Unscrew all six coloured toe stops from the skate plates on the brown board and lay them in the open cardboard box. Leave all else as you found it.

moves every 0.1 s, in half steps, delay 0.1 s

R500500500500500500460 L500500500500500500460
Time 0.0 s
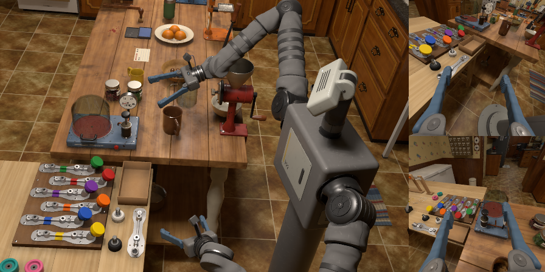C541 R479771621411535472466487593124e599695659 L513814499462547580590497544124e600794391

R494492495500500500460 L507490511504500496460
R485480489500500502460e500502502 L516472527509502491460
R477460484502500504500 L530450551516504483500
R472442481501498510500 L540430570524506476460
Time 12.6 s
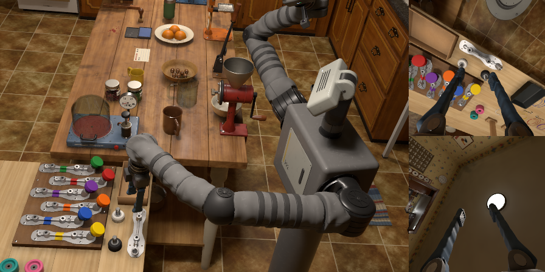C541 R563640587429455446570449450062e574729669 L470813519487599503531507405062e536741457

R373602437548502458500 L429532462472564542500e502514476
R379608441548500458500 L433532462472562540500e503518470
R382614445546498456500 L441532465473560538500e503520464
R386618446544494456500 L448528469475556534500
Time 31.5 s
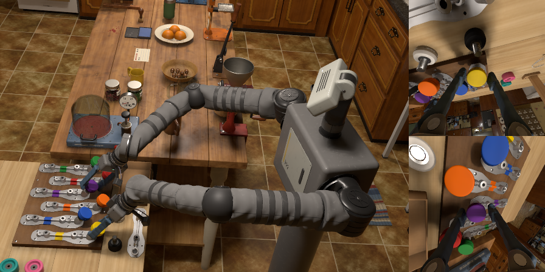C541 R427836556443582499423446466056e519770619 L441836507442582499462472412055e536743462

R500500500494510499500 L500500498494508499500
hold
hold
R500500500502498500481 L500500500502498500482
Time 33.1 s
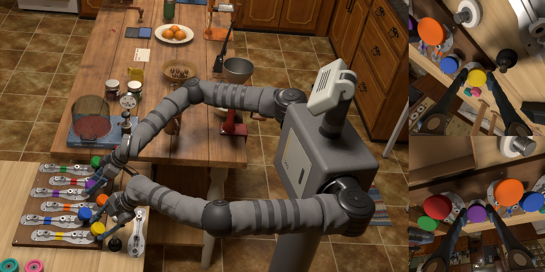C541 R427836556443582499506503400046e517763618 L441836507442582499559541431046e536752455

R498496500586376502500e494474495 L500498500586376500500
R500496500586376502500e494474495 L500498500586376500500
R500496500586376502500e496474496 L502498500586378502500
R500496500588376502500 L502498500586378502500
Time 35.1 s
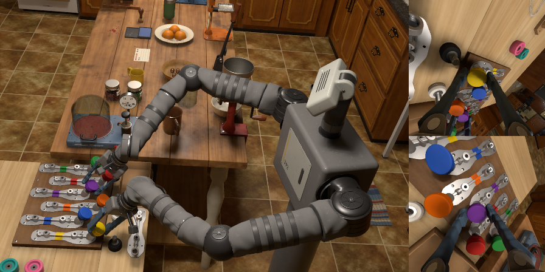C541 R427836556443582500422446531046e514744612 L441836507443582500425447460046e540771451

L504494500502496500500
hold
L504494500500500500500
R502492500500500502510 L504494500498502500510
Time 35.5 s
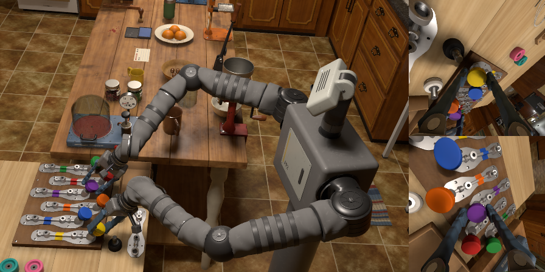C541 R427836556443582500420445523046e514744612 L441836507443582499428450452046e540772451

R502492500498504502500 L504494500496504500509
R502492500482526500500e500496502 L504494500480528500500
R502492500454564500500e501502506 L502498500454566500500
R502494498430598500500 L500502500432600500500
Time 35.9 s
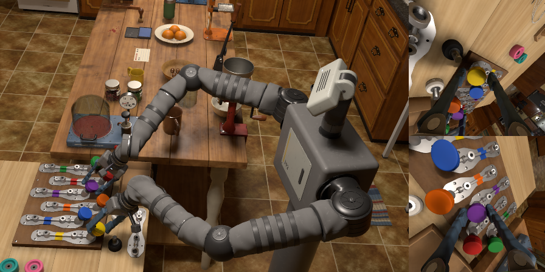C541 R427836556443582499422446532049e514744612 L442835507443582499425447461056e540771451

R504502500418618499500 L500502500418618499500
R502508502414624498500 L500502500414624498500
R500506502412626498500 L500502500412624498500
R500504500412626498500e503522508 L498502500412624498500
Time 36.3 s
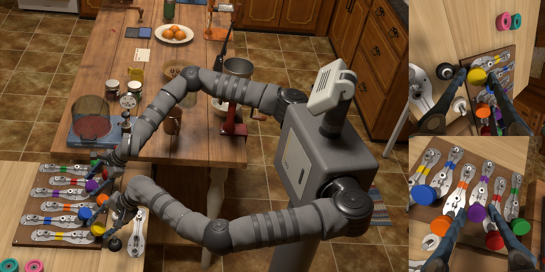C541 R427835556443582499466477591056e514746614 L442836507443582499425448541055e538765451

R500504500412626498500e501520506 L498502500412624498500
R500502500414626498500 L498500498412626498500
R500504502414626498500 L500500498412626498500
R498502500412626500500 L500500500412626498500
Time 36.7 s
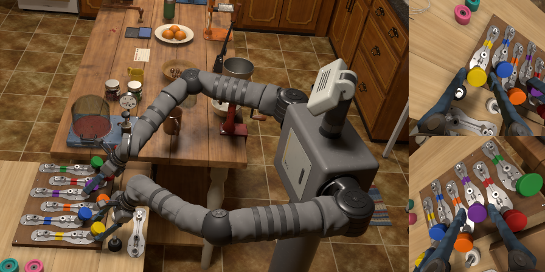C541 R427836556443582499537526589056e515750615 L441836507443582499479486597055e537757453

R498502500412626500500 L500502500414626498500
R498502500412626500500e503522506 L498500500414624498500
R500502500412624498500e504520504 L498500498412624498500
R500500500412624498500 L500500500412624498500
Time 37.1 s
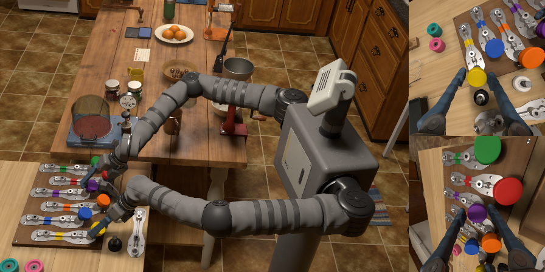C541 R427836556443582499580556520056e516755616 L441836507442582499548535580055e536751455

R500500500412626498500 L500500500412626498500
R500500500414626498500 L500500500412626498500
R500500500412626498500 L500500500412626498500e499482512
R500500502412626500500 L502500502412626498500e499488508
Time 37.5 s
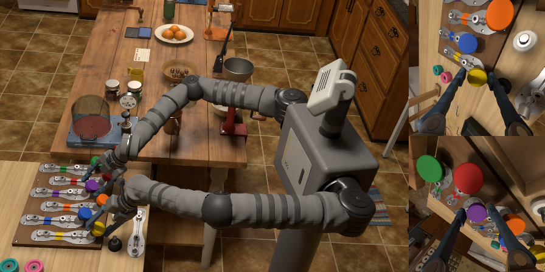C541 R427836556443582499563543436056e516759617 L441836507442582499582558503055e536746459

R500500502412626500500 L500500500412624498500e500498500
R500500500414626500500 L500500500412624498500e500496502
R500500500412626498500e504520500 L500500500412626498500e500500500
R500500498412624498500e504520500 L500500500412626498500e500500498
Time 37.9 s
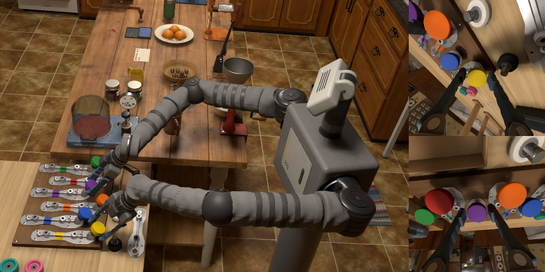C541 R427836556443582500498498400056e517763618 L441836507442582499554537424055e536745460

R500500500412624500500e506522503 L500500500412626498500e500500498
R500500500412626500500e506526503 L500500500412626498500
R500502500412626500500e506528501 L500500500412626498500
R500500500428604500500 L500500500428604500500
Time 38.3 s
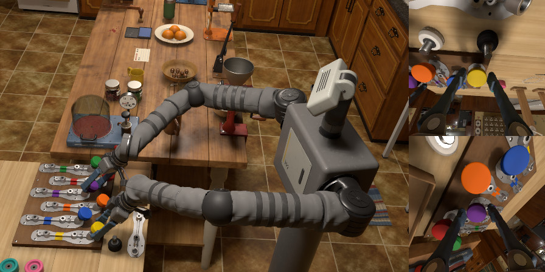C541 R427836556443582499435454439056e518767619 L441836507443582500485489402055e536744460

R500500500454564500500 L500500500456564500500
L500500500480528500500
hold
hold
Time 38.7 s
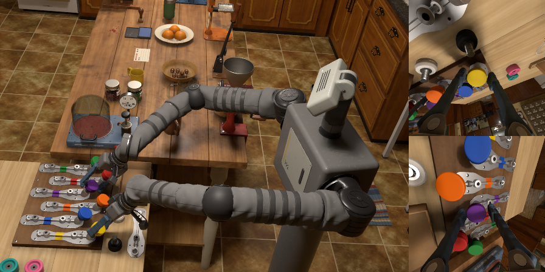C541 R427836556443582499420443481056e519770619 L441836507442582500451465420055e536742462

hold
R500500500502498500481 L500500500502498500482
R500500500504494500500 L500500500504494500500
R500500500510486499500 L500500500510486499500
R500500500520472500500 L500500500520472500500
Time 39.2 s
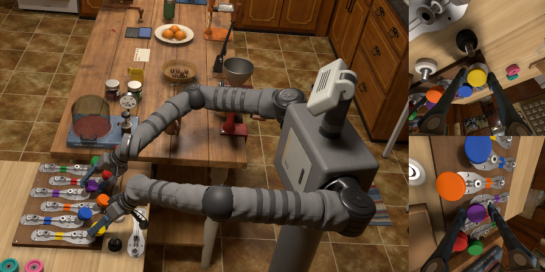C541 R427836556442582499420443479055e519770619 L441836507442582500452466419047e536742462

R498498500542442502500 L500500500542440500500
R498498500564410502500 L500500500562410499500
R498498500578388501500e492472497 L500500500578390501500
R498498500584380501500e492468497 L500500500584380501500
